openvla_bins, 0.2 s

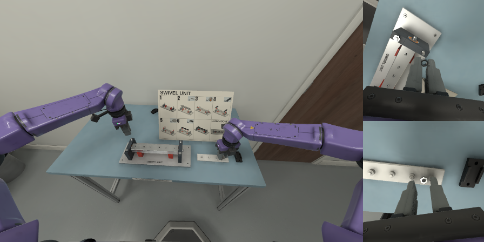R 214 180 631, 0 71 71, 97 -17 16, 27. L -269 52 605, 0 71 71, -30 -68 67, 12. Base. Camera 1481, 0 -71 -71

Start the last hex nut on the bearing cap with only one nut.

128 129 129 128 109 109 73 128 128 128 128 128 128 0 128 128 128
